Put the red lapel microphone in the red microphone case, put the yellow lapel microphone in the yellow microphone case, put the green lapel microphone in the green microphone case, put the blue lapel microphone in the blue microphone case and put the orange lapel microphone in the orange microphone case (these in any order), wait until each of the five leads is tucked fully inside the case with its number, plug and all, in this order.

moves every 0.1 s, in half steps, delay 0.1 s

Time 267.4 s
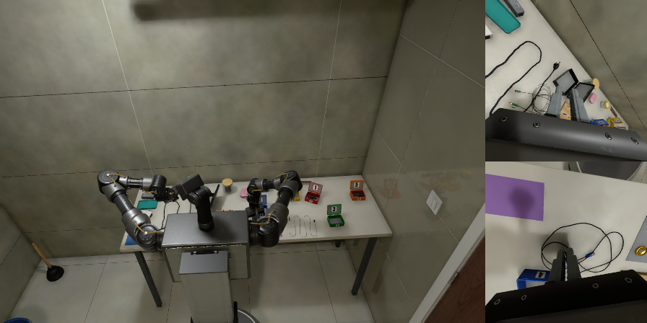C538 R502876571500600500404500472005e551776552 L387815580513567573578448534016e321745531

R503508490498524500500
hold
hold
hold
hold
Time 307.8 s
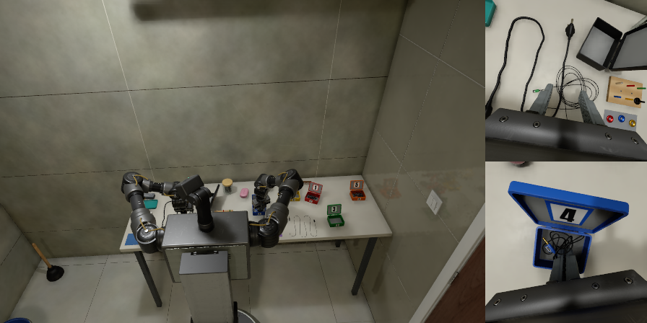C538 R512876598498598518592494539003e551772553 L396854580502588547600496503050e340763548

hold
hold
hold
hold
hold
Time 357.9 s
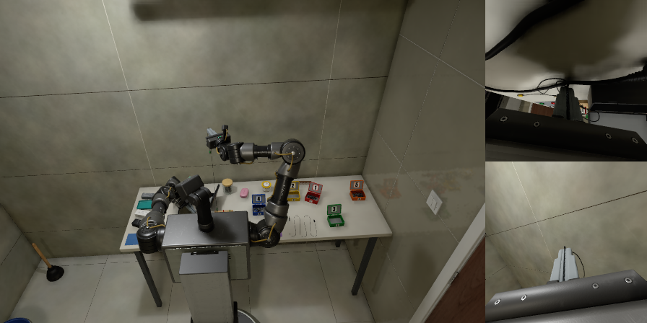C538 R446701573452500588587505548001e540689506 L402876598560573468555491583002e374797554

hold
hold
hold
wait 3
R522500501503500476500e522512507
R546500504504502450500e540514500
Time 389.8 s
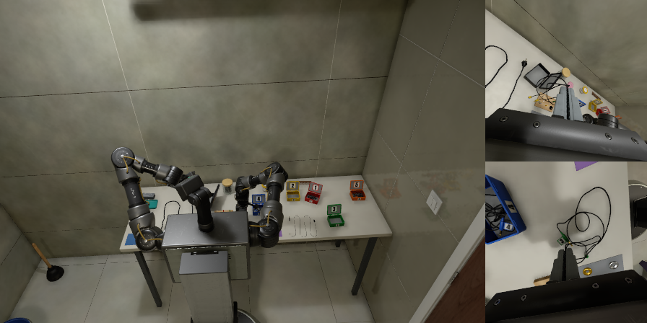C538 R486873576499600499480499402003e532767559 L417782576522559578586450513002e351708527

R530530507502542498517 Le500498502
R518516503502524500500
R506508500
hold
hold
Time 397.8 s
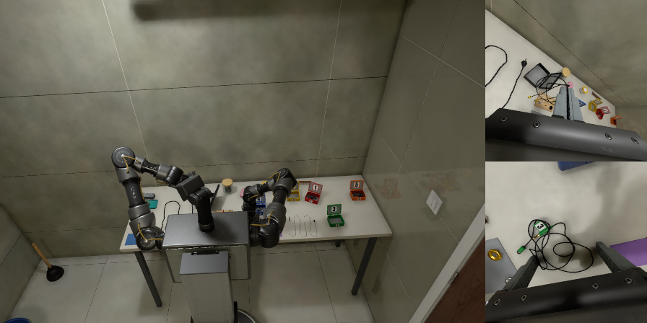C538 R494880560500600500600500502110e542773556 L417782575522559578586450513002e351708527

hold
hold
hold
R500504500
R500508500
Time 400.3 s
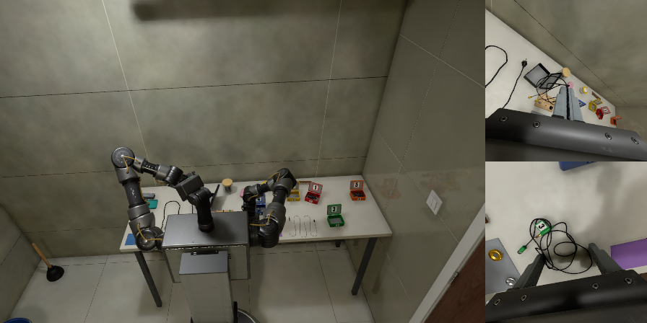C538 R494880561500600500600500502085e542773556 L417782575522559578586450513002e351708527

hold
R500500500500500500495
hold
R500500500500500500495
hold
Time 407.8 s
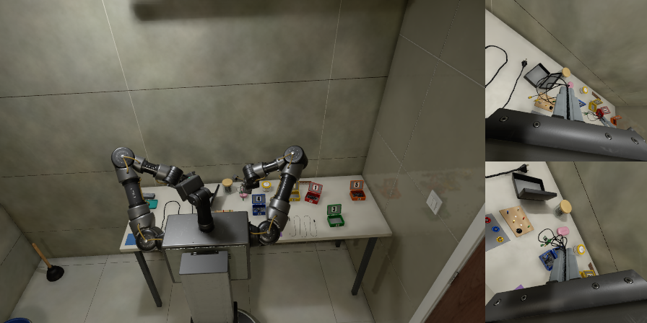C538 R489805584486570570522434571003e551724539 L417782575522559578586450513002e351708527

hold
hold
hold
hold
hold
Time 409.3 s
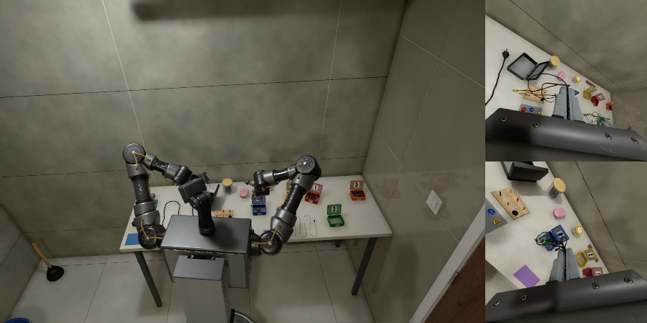C538 R512805567499571571534434567003e565725513 L439782572535559573587450498002e366708535

B482501439
L502500498 B481501433
B480501428
B479502425
R500500498500502500500 B477502421
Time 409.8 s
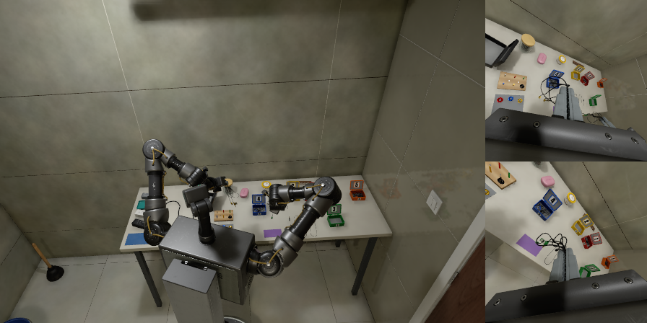C538 R539805538516571569550434556003e577725471 L470782560552559562584450477002e390708543

L500498498 B477502420
B476502418
B476502415
R500498498 B476502414
B475502413
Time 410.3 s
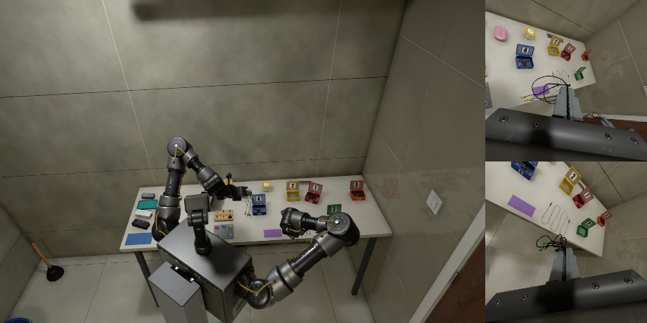C538 R561805493537571561565434538003e577724419 L501782535569559543573450453002e420708543

B475502413
B475502414
B476502415
B476502417
B477502420
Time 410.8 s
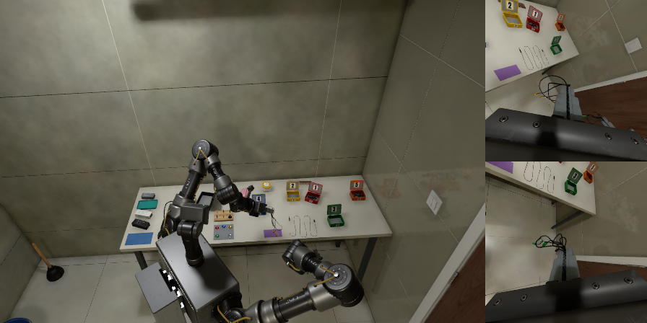C538 R568805442554570546573434516003e560724367 L524782501579559520554450432002e449708534

B478502421
B479502425
B480502429
R498500502 B481502434
B482502438
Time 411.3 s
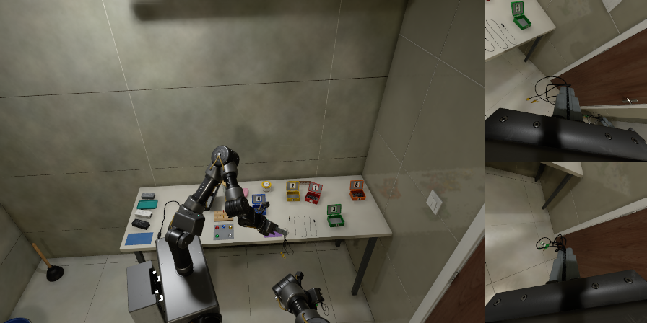C538 R561805399564570530575434495003e533724329 L535782467581559498534450420002e472708519

B484502444
R500498502 B486501450
L500500502 B487501456
R502500504 L500500504 B489501461
B491501467
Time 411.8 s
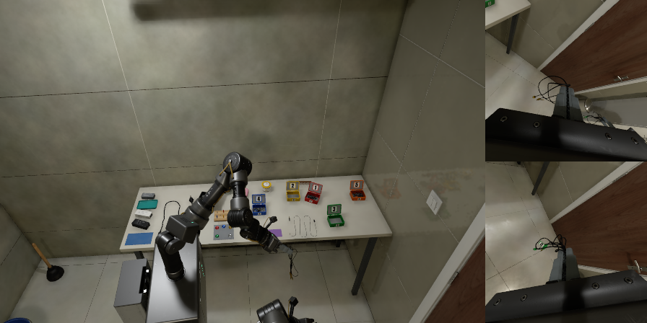C538 R550805373569570518573434482003e510724309 L537782444579559484519450415002e483708507

B493501474
B495501482
B497501488
R502500504500498500500 L500500504 B500501495
B505501503
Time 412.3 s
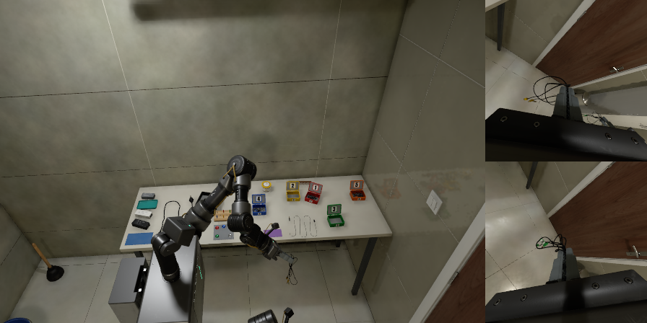C538 R545805365570570515572434478003e502724303 L536782437578559479514450414002e487708503

B512501512
L504502502 B520501519
B528501526
L506504504 B536502533
B543502540
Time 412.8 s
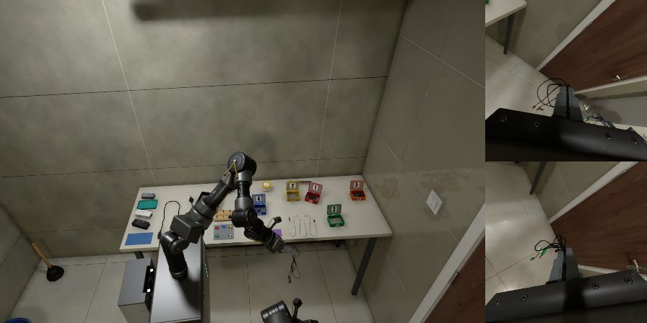C538 R560805379568570522573434486003e523725313 L544782451580558487523450416002e488708511

R502502504 B550502547
B556503554
L502502504 B560503562
B564504567
B567504570
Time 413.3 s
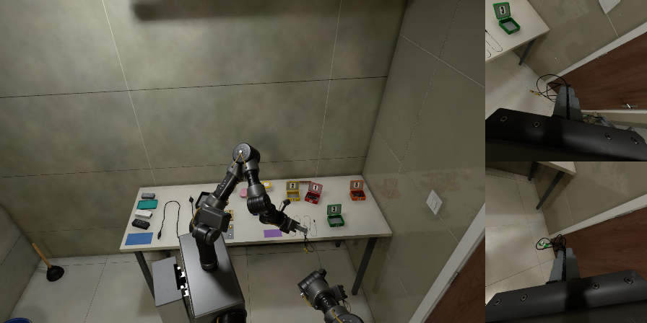C538 R592805418561570536575434502003e570725346 L560782484581559505541450423002e493708531

B570504573
R498498502 B573505576
B573505578
L498500504 B573505578
B571505576
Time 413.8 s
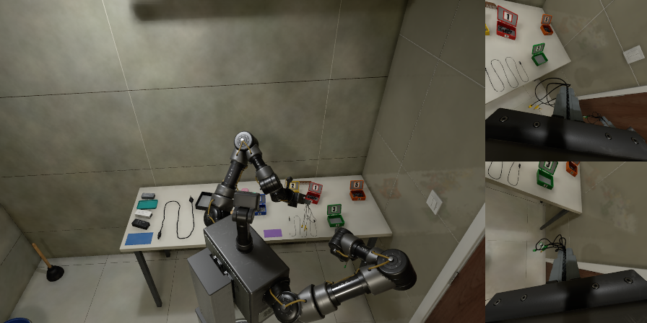C538 R619805477548571552571434524003e618725401 L569782531576559527561450438002e491708557

B568505574
B566504570
B563504566
B558503561
B552503556
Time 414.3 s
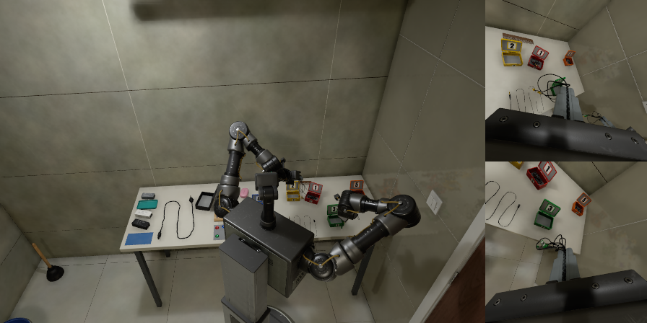C538 R627805535533571562563434541003e646725461 L565782575567559546575450456002e483708579

B546502549
B539502542
L498496492 B533501534
R500498494 B525501526
B517501516
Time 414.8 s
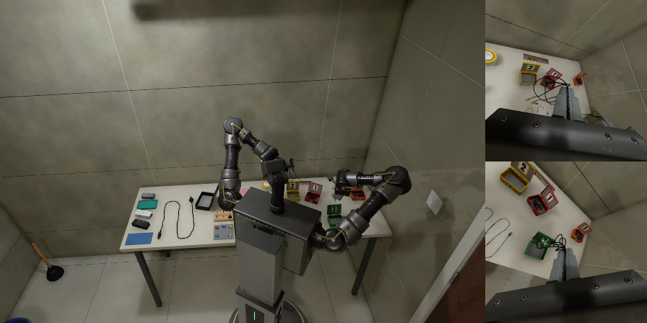C538 R624805569524571567556434550003e654725498 L558782599559559555580450467002e476708590

R502498494 L502498496 B508500509
hold
hold
hold
R500500500
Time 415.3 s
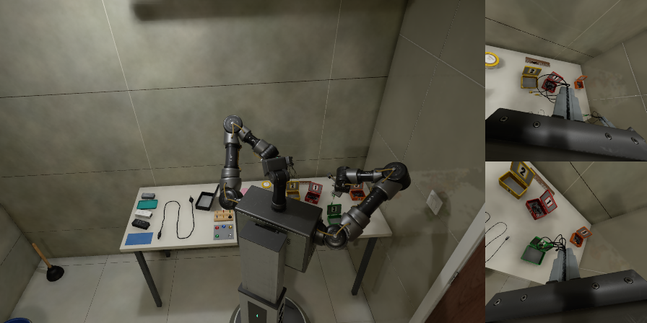C538 R624805570523570567555434551003e655725501 L557782600558558556581450468002e476708591

hold
hold
hold
hold
hold
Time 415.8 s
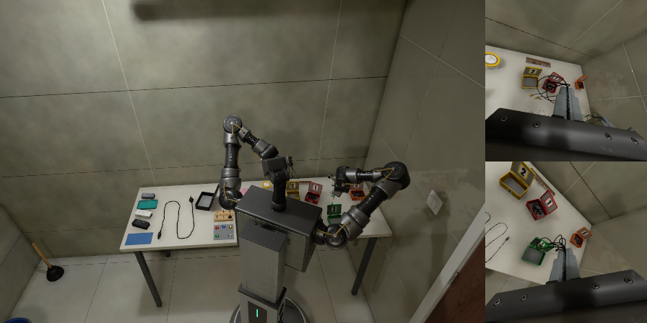C538 R624805571523570567555434551003e655725502 L557782600558559557581450469002e475708591

hold
hold
hold
hold
hold
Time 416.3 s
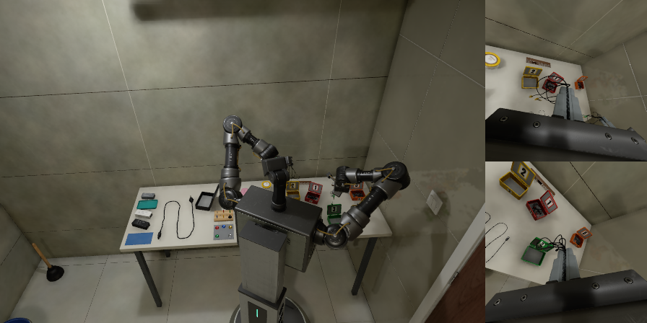C538 R624805571523570567555434551003e655725502 L557782600558559557581450469002e475708591

hold
hold
hold
hold
hold
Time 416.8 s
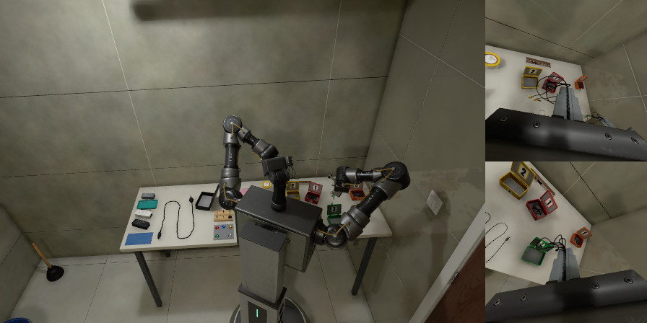C538 R624805571523570567555434551003e655725502 L557782600558559556581450469002e475708591

R506502500488490497500
R512504499476480491500
R518504497465470490500
R520506497461462490500
R522510499460458492500
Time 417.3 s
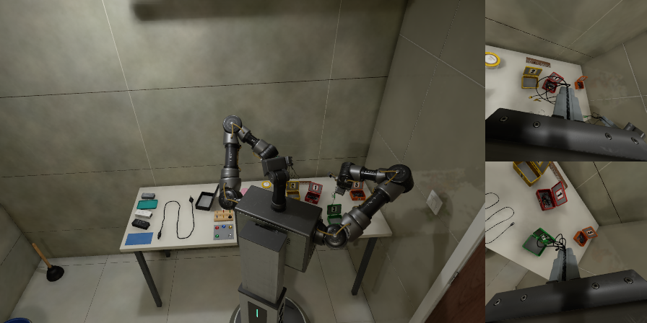C538 R627806571516583554538445574003e659726497 L557782600558559557581450469002e475708591

R524516499458456494500
R524528499458452496500
R522540499462452498500e493512524
R520554499468458502500
R516562499476466503500
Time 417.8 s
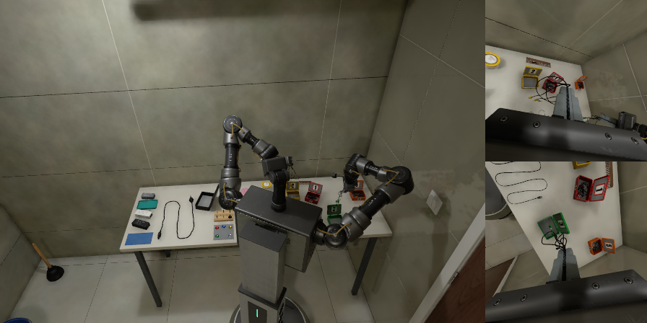C538 R633815571502597525501475597003e659730501 L557782600558559557581450469002e475708591

R510560498484476501500
R506546498490486500500
R502524498
R500508500
hold
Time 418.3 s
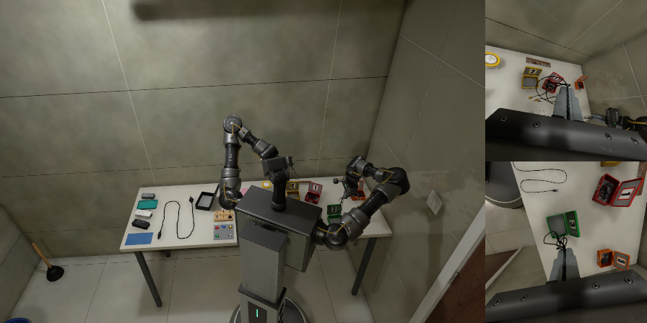C538 R635824570498599517490483598003e659736505 L557782600558559556581450469002e475708591

hold
hold
hold
hold
hold
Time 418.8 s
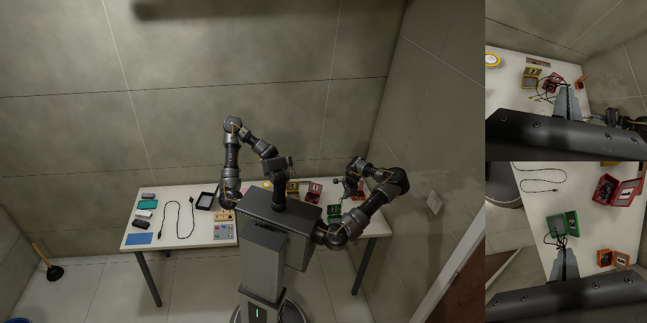C538 R635825570498598517490483598003e659736505 L557782600558559556581450469002e475708591

hold
hold
hold
hold
hold
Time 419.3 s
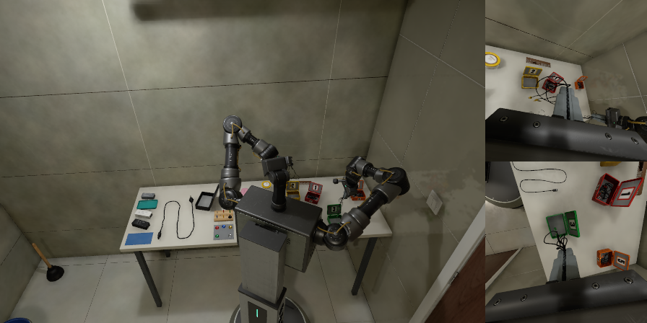C538 R635824570498598517490483598003e659736505 L557782600558559556581450469002e475708591

hold
hold
hold
hold
hold
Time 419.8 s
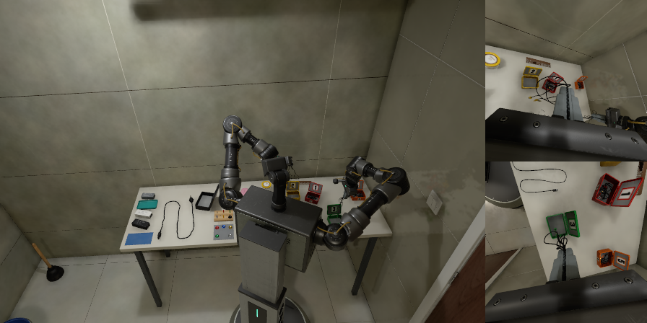C538 R635824570498598517490483598003e659736505 L557782600558559556581450469002e475708591

hold
hold
hold
hold
hold
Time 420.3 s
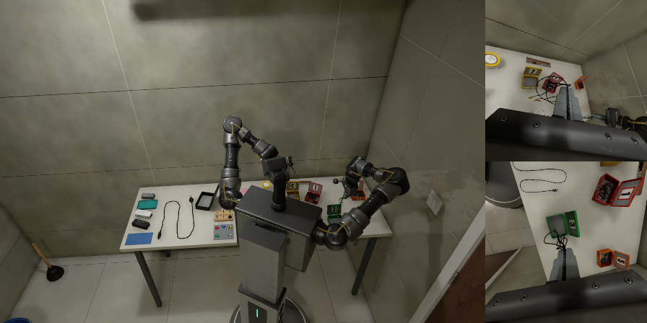C538 R635824570498598517490483598003e659736505 L557782600558559556581450469002e475708591

hold
R484514503
R468532506
R464546506
R472550505
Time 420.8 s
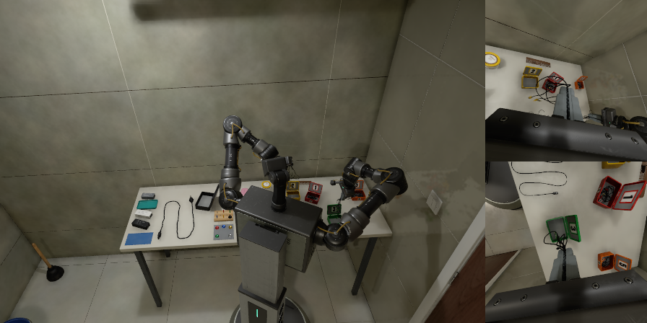C538 R630830571498599517490483598003e658739509 L557782600558559557581450469002e475708591

R490554504
R506554502
R518552501
R524548501
R522550501e506528504
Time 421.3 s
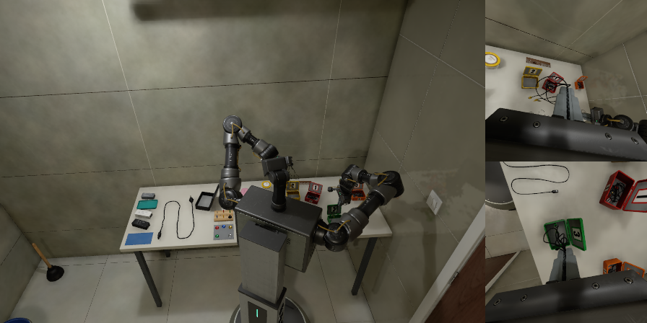C538 R631844572498599517490483598003e659748512 L557782600558559556581450469002e475708591

R516550501
R508550502
R506552500500504500500
R506550500502508500500
R506546498500514502500
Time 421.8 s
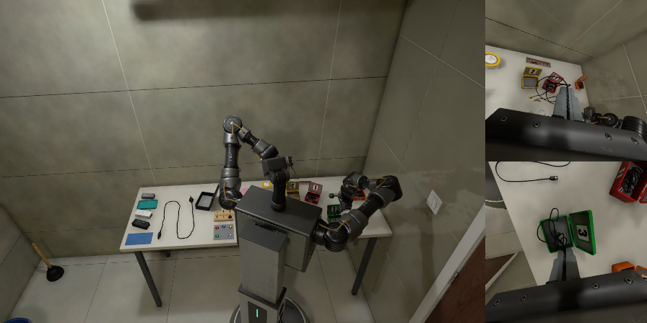C538 R634857572498598517493483598003e660757514 L557782600558559556581450469002e475708591

R504542498500518504500
R502538498500518504500
R502524498
R500508498500504500500
R500500500
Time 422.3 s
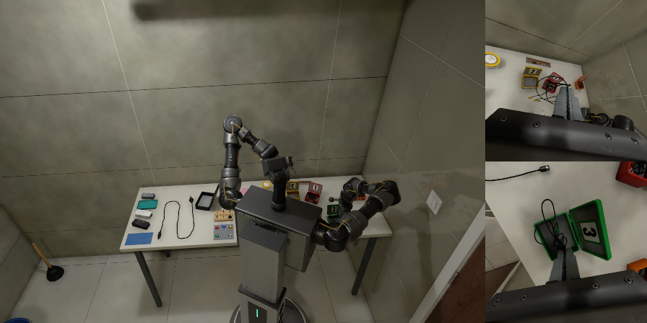C538 R635865572498598518504483598003e661763515 L557782600558559556581450469002e475708591

hold
hold
hold
hold
hold
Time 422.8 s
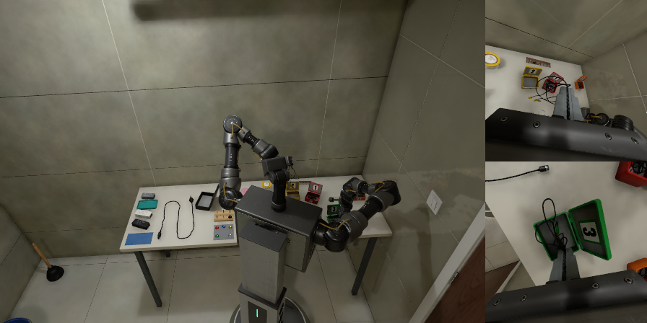C538 R635865572498598517504483598003e661763515 L557782600558559556581450469002e475708591

hold
hold
R498502500500516502500
R498508502498534506500
R498516502498548510500
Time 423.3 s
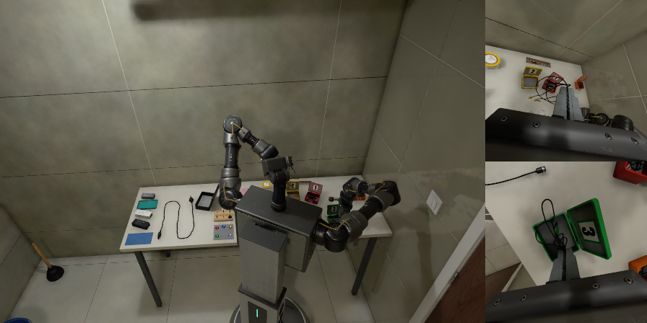C538 R635866572499598517516483597003e661764515 L557782600558559557581450469002e475708591

R496524502498558510500
R496530498498560510500
R496532496498556510500
R496524496500558510500
R494514496500564510500
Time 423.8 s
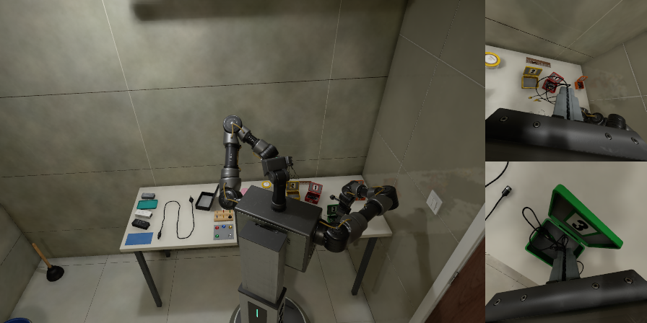C538 R634873572498599517564488576003e661773514 L557782600558559556581450469002e475708591

R494508496499566512500e500514500
R496506496499566512500
R496506498499566512500
R496506498499566512500
R496506498499566512500
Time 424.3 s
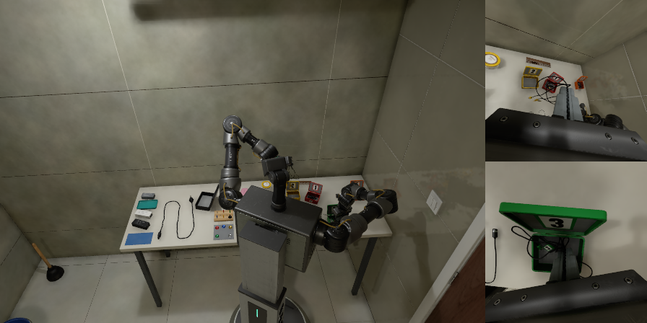C538 R632875571498598517596497526003e662777513 L557782600558559556581450469002e475708591

R496506496498568510500
R494504498498566510500
R494502498499566512500
R496502498499568512500
R496504496499566512500
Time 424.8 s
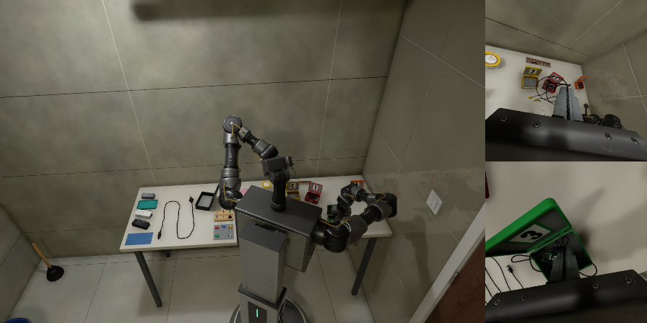C538 R631876571498599517594507467003e662782512 L557782600558559556581450469002e475708591

R496502498499566512500
R496502498499566512500e500510498
R498500500499568512500
R498500500498566510500
R498500498498566510500
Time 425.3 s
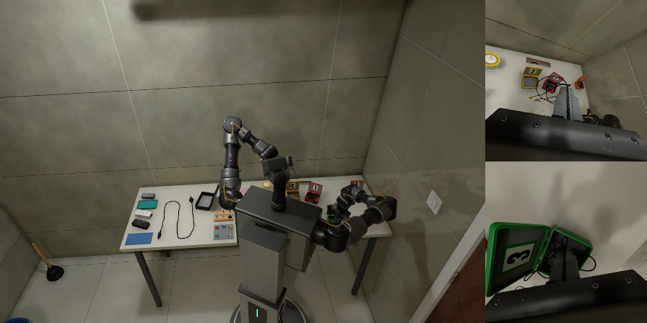C538 R631876570498598517557515419003e662786511 L557782600558559556581450469002e475708591

R498500500499562512500
R500500500498552510500
R498500500498538506500
R498500500500522504500
hold
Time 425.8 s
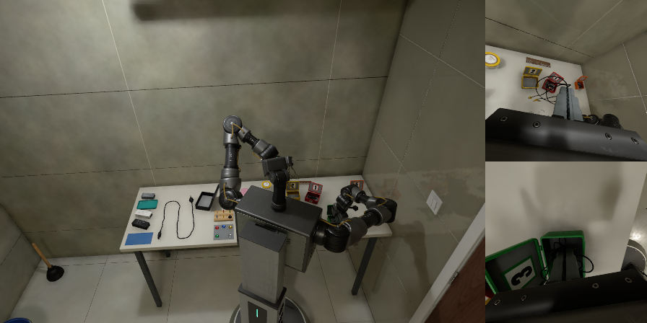C538 R630876570498598517519517403003e662789510 L557782600558559556581450469002e475708591

hold
hold
hold
hold
hold
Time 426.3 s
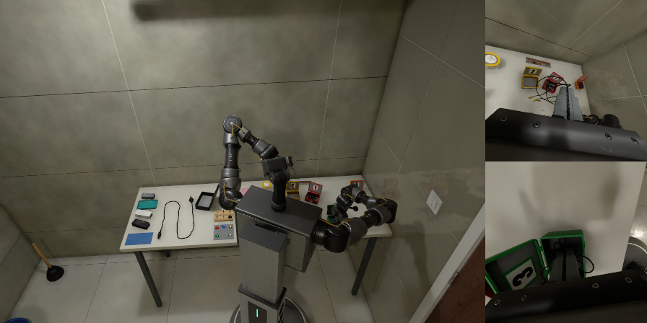C538 R630876570498598517518517403003e662789510 L557782600558559556581450469002e475708591

hold
hold
hold
hold
hold
